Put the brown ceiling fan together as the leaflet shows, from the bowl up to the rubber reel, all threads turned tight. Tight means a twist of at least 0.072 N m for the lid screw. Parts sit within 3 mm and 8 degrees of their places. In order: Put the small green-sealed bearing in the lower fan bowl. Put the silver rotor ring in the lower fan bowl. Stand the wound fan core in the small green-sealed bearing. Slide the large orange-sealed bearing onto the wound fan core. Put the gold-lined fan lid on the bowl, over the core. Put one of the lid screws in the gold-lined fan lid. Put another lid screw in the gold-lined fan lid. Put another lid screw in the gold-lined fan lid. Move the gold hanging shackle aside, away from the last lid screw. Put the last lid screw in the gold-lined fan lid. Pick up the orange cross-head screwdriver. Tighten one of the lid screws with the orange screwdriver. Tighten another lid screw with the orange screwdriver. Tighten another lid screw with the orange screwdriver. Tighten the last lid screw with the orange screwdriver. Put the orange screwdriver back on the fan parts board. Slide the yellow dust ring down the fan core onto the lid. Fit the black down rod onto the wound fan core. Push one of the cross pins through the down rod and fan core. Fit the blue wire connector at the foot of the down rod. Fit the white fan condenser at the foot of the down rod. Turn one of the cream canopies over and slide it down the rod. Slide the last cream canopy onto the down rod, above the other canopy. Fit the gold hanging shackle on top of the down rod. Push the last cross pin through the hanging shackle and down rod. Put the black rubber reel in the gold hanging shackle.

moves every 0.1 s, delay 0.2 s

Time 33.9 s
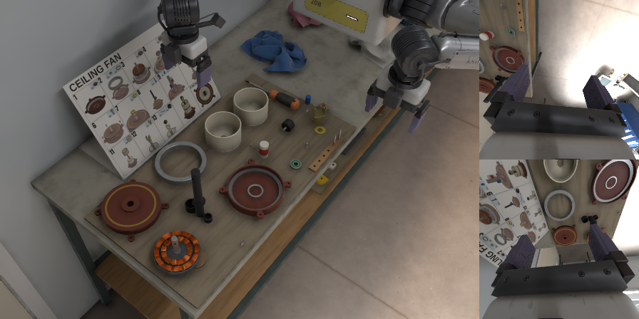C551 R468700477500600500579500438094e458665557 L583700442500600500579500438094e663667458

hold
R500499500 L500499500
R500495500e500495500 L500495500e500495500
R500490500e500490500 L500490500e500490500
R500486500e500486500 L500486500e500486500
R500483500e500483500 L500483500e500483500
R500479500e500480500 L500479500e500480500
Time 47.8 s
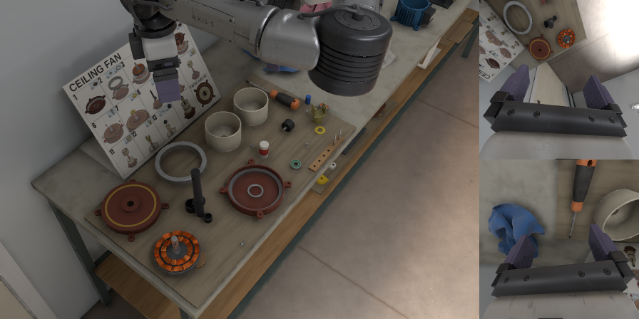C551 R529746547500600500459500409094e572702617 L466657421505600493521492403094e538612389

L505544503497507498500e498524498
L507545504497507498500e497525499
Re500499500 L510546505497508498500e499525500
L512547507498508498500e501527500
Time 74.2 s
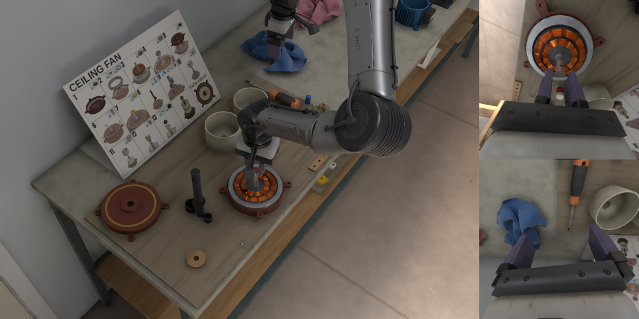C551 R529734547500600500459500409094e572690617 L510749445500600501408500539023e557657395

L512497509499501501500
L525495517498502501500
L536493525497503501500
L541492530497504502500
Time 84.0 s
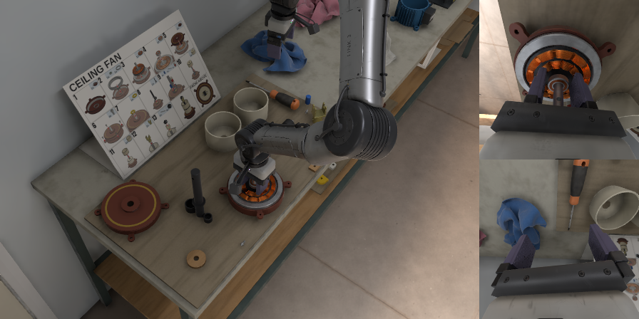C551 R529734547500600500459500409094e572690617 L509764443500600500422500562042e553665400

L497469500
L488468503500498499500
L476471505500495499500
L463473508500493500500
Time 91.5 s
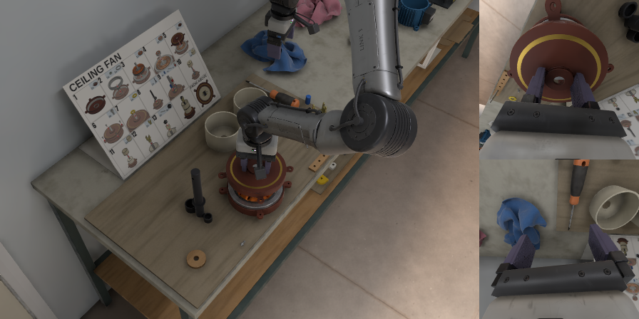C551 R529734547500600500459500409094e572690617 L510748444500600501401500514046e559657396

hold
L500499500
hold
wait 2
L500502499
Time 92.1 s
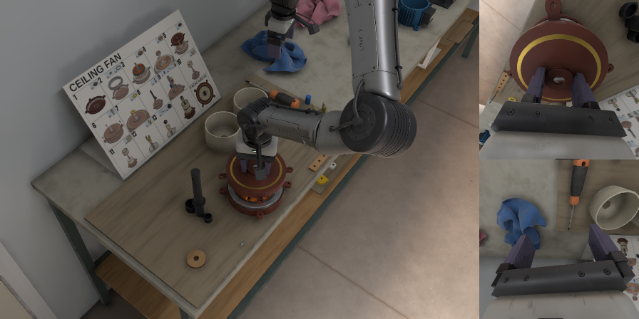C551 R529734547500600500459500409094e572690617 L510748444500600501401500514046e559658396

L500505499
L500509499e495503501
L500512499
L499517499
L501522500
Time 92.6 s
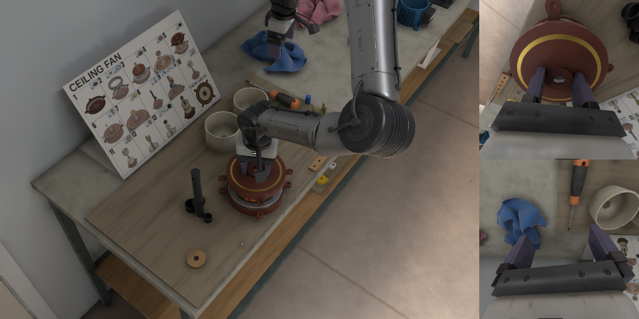C551 R529734547500600500459500409094e572690617 L510751444500600501401500514046e558659396

L501519500
L500513500
L499507499
hold
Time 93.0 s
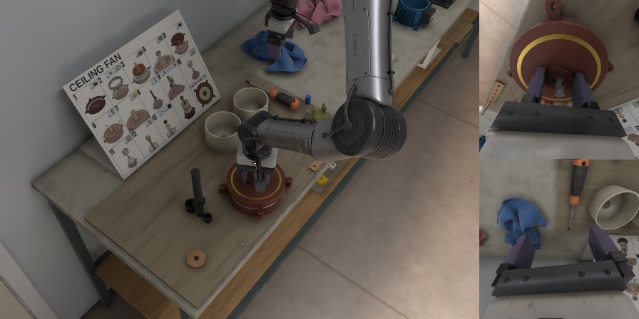C551 R529734547500600500459500409094e572690617 L510760444500600501401500514046e557663399

hold
L500501500500500500510
L500501500500500500509
hold
L500500501
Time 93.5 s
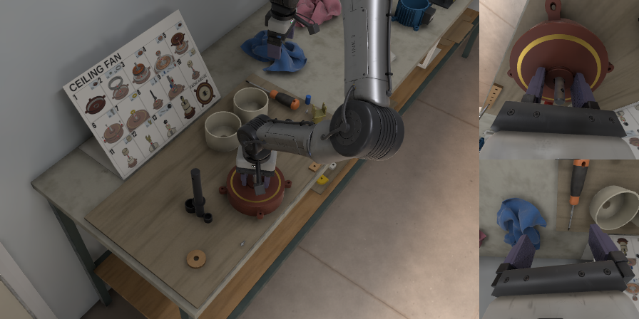C551 R529734547500600500459500409094e572690617 L510762444500600501401500514046e556665399

hold
hold
hold
hold
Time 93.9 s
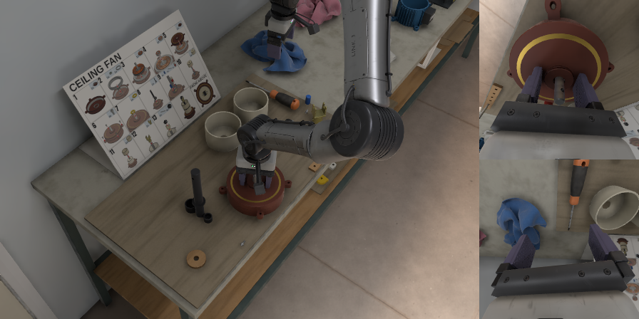C551 R529734547500600500459500409094e572690617 L510762444500600501401500514055e556665399

hold
L500491500
L500480499
L500472497
L499470494501501499500
L496475483503503498500
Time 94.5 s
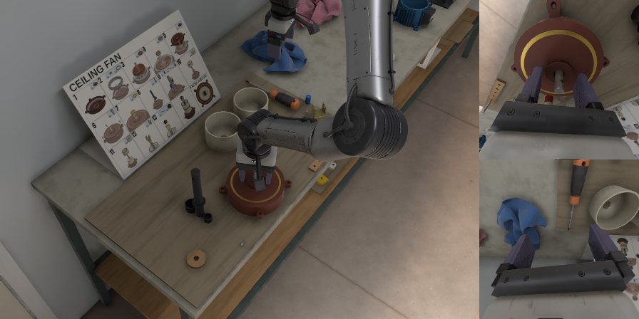C551 R529734547500600500459500409094e572690617 L510756444500600501401500514055e557662398

L493485470505506498465
L491502460507507498500
L491518457508507498500
L491525456508508498500
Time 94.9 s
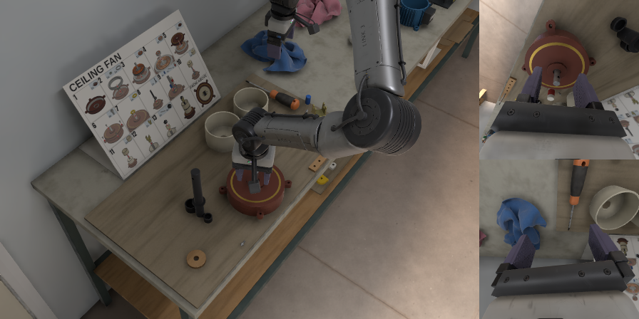C551 R529734547500600500459500409094e572690617 L508747436502600505402501519055e559653393

L490526455508508498500
L491526457507507498500
L491524464506506499500
L495520478504504500500
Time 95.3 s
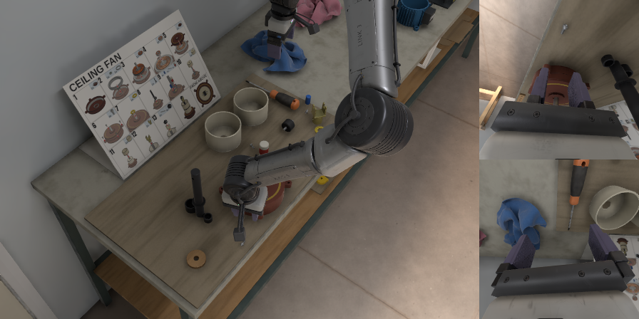C551 R529734547500600500459500409094e572690617 L504758414507598518405501531032e556653393

L498516490501502500500
L500511496500501500500
L500508500
hold
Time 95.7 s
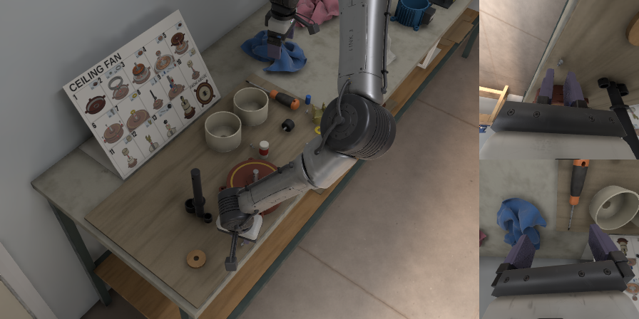C551 R529734547500600500459500409094e572690617 L502766406509597523406500535020e551659397

hold
hold
hold
hold
hold
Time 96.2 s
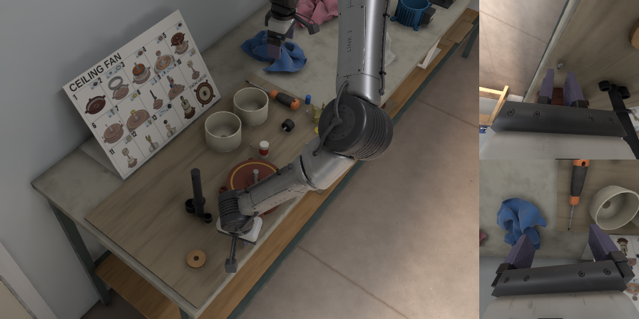C551 R529734547500600500459500409094e572690617 L502768406509597523407500536020e550661397

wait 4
L501500501504504498494
L502501502509507496500
L501502502516505493500
L501502501522502490500
L500501501523501489500
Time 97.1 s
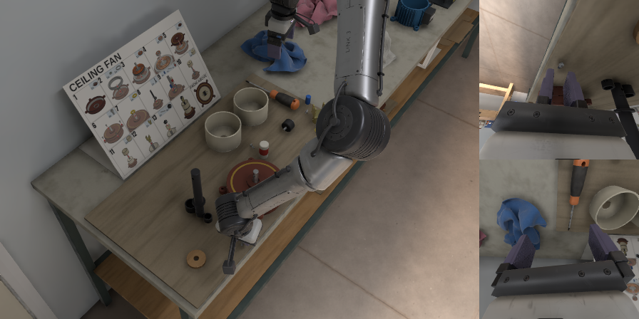C551 R529734547500600500459500409094e572690617 L502768406513595528409500541020e549662398

L499500501521500490500
L499503500517500492500
L500507500511500494500
L500507501505500497500
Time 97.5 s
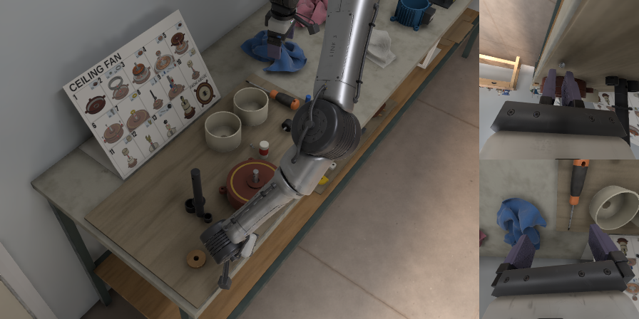C551 R529734547500600500459500409094e572690617 L502769406526580554410500543014e538672407

L500505500501500499486
hold
hold
hold
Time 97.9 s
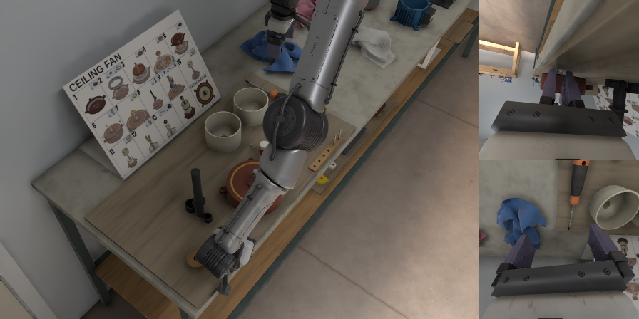C551 R529734547500600500459500409094e572690617 L502771407530569565409500542014e527679417

hold
hold
hold
hold
L500493501499500500500
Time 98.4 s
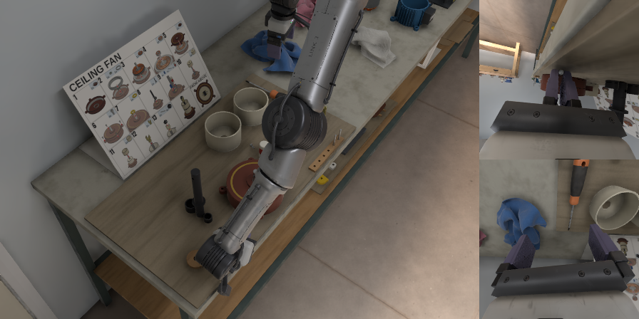C551 R529734547500600500459500409094e572690617 L502771406531570565409500542007e527679417

L499486503496500501500
L500485504491499502500
L499489509486498503500e529471471
L498492513484498504500
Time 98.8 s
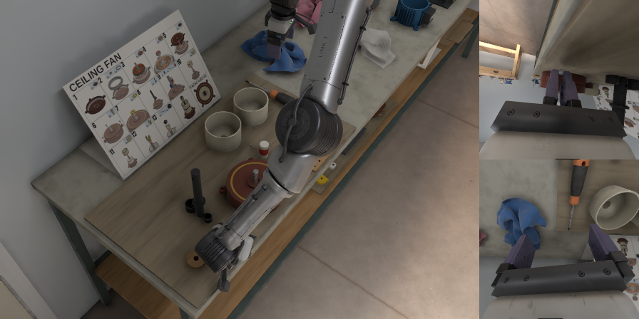C551 R529734547500600500459500409094e572690617 L502768407530573561410502543007e533675411

L497491516479498505500
L497490519473497506500
L495489523471496507500
L494487527472495508500
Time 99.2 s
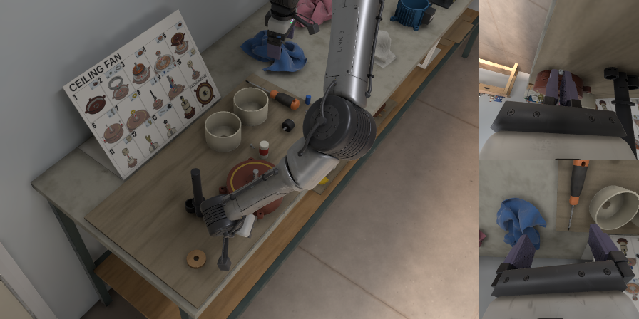C551 R529734547500600500459500409094e572690617 L501764413524590537408508538007e544663400

L494485530472494508500
L494483533472493509500
L492480538471492510500
L492478542473491510500
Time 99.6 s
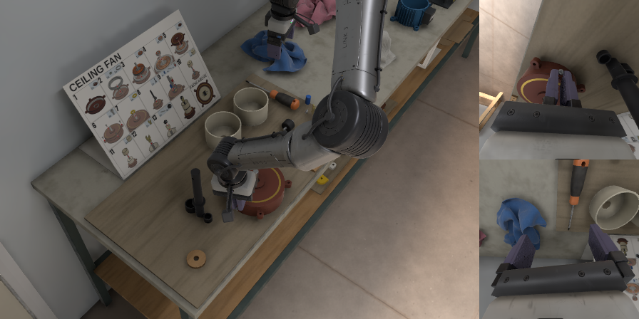C551 R529734547500600500459500409094e572690617 L499757425511599497404512526007e547657396

L494480544476491510500
L500489544480491510500
L507501543485491509500
L516515542490491508500
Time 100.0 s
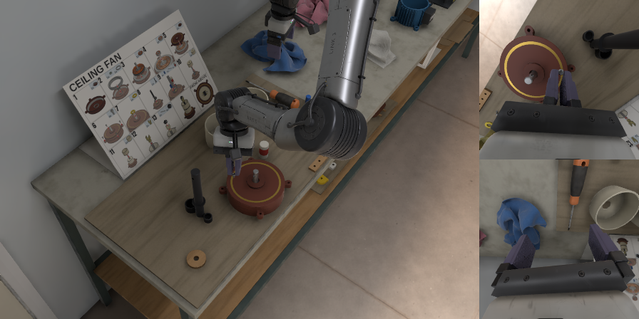C551 R529734547500600500459500409094e572690617 L496748444498592461401503511007e541666402

L521524540493491507500
L522527536496492505500
L517524530499493504500
L510519517500496503500
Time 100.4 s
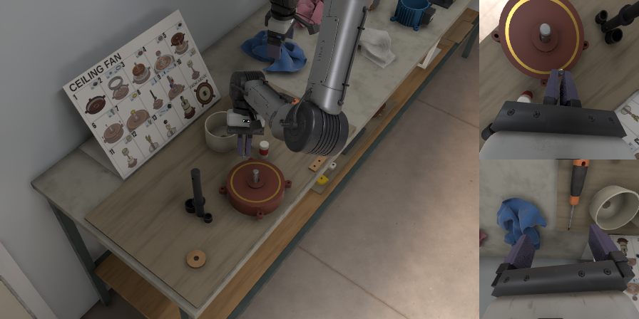C551 R529734547500600500459500409094e572690617 L503755462494585448400492497007e537682416

L504515507
L501510501
L500506500
L500503500
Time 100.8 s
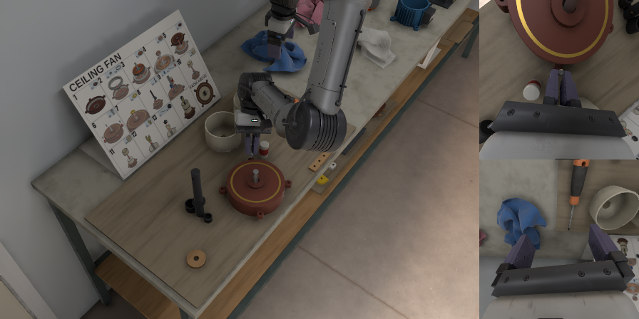C551 R529734547500600500459500409094e572690617 L507763469494584447401488492007e539690425

hold
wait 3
L500502500500499500500
L500504500
L500505500499499500500
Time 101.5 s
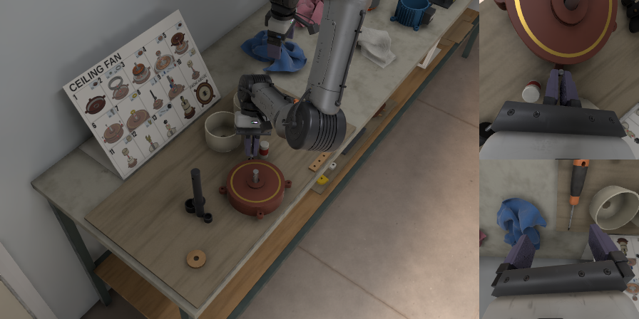C551 R529734547500600500459500409094e572690617 L507764469494585447401488492007e539690425

L499505500
hold
L500501500
hold
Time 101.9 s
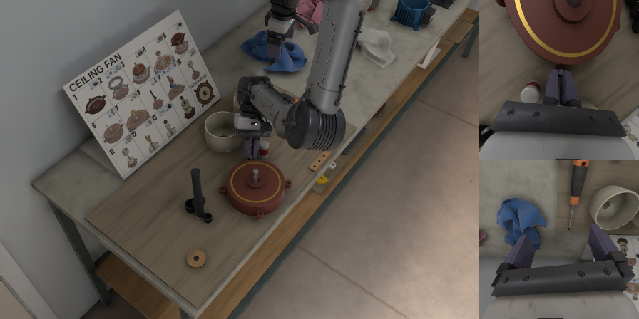C551 R529734547500600500459500409094e572690617 L507766469495584446401488491007e539691427

hold
L500500500500500500510
L500500500500500500508
hold
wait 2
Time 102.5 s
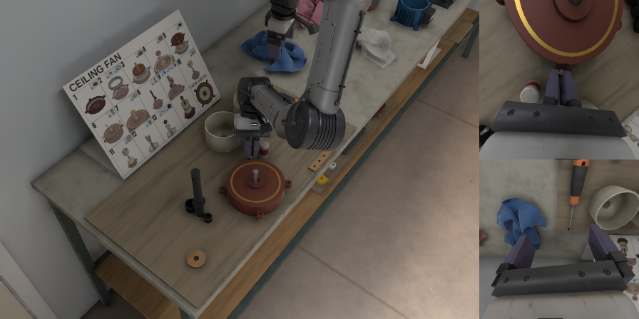C551 R529734547500600500459500409094e572690617 L507767469495584446401488491009e539691427

hold
hold
hold
L500500500501499498500
L500500500501498495500
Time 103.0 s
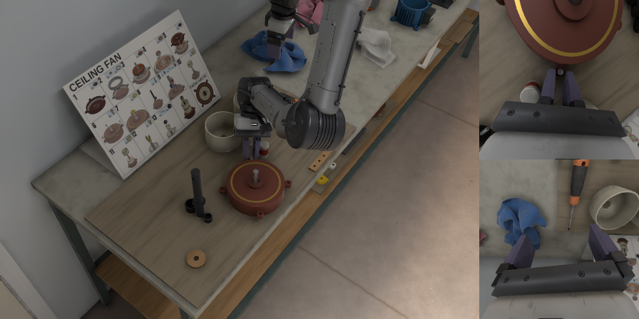C551 R529734547500600500459500409094e572690617 L507767469495584446401488491015e539691427

L500500499500497494500
L500500500500496493500e493500502
L500500500501497494500
L499500500
